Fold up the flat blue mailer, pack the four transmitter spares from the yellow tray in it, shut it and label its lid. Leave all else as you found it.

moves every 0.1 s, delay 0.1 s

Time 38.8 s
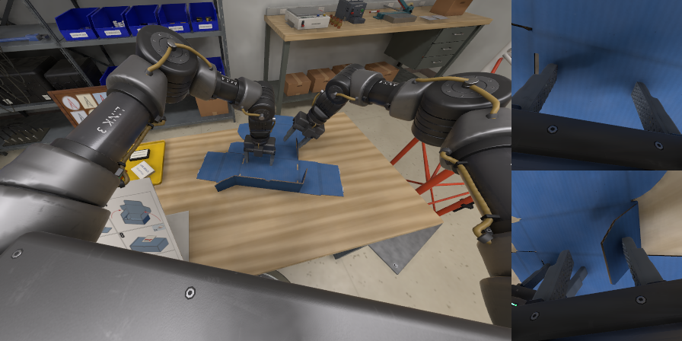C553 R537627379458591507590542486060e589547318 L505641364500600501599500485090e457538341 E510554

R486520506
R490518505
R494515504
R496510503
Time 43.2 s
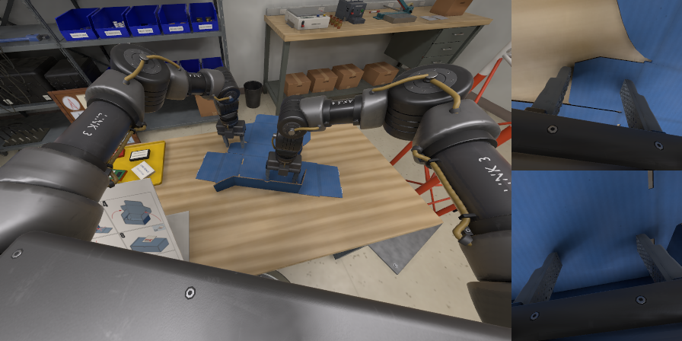C553 R525641343500600501599500484090e575545320 L478641389506600500599494485060e440546344 E510554

L506500501
L506496501
L506491501
L508488501
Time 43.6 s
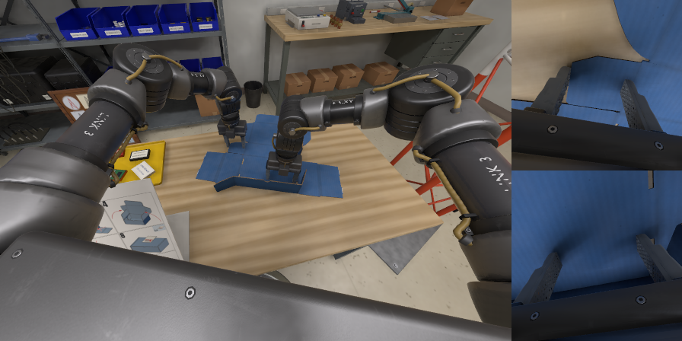C553 R525641343500600501599500484090e575545320 L479640388505600500599495485061e441545344 E510554

L510486501
L512484500
L515483500
L518484499
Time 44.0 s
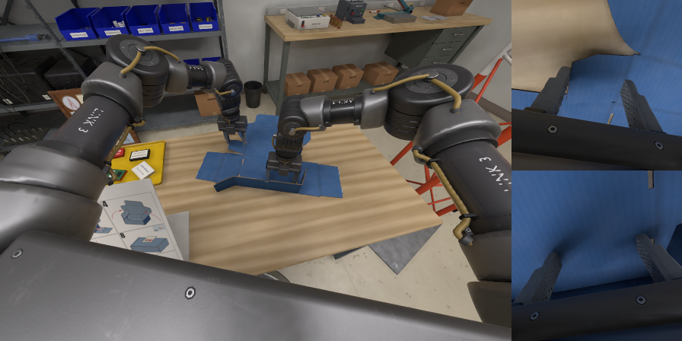C553 R525641343500600501599500484090e575545320 L480635388505600500599495485061e441541343 E510554

L520487499
L518490499498501497500
L504495502497501490500
L487502504496500481500
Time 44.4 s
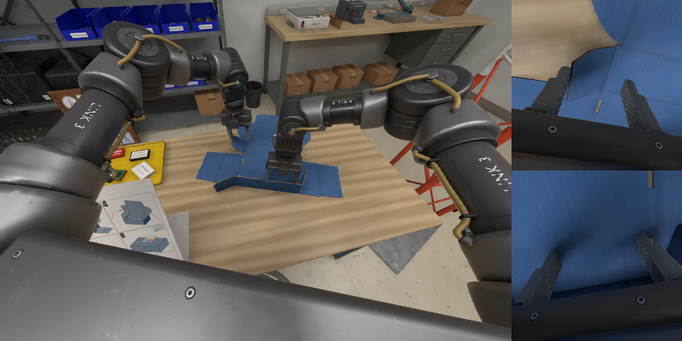C553 R525641343500600501599500484090e575545320 L485627388505600500599495485061e444537343 E510554

L475520506495500473500
L473532507495500471500
L490529504497500479500
L510513502
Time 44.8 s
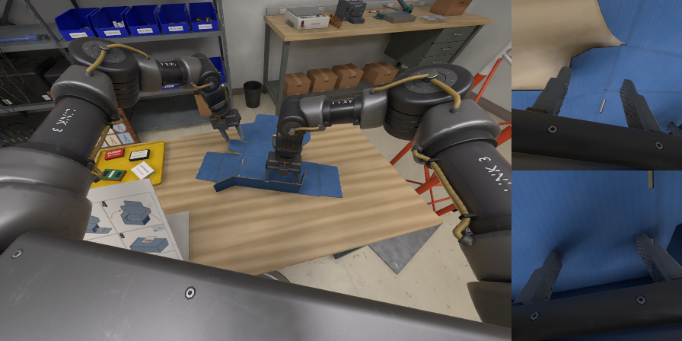C553 R525641343500600501599500484090e575545320 L478632388533594494593466485060e423545343 E510554

L528493498500500497500
L532483497
L533481497
L531488498499500499500
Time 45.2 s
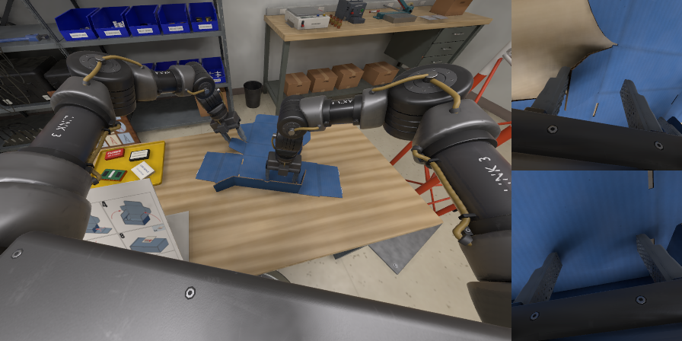C553 R525641343500600501599500484090e575545320 L484631388541591494590459486060e421547343 E510554

L528493498
L526499498
L526504499
L523506500
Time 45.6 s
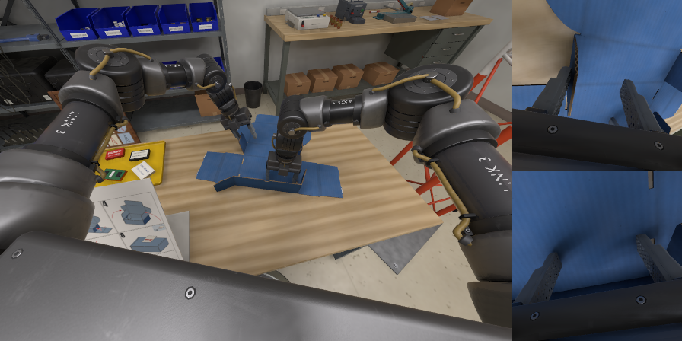C553 R525641343500600501599500484090e574545320 L494627386541591494590458486060e428545343 E510554

L523511499
L521516499
L518519500
L512519501
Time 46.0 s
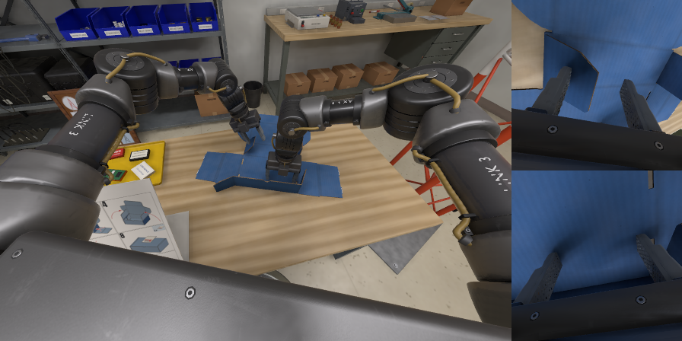C553 R525641343500600501599500484090e574545320 L503630384542591493590458486060e434548344 E510554

L508516501
L504510502500500500500
L496498503500500504500
L487487505501500508486e506478498
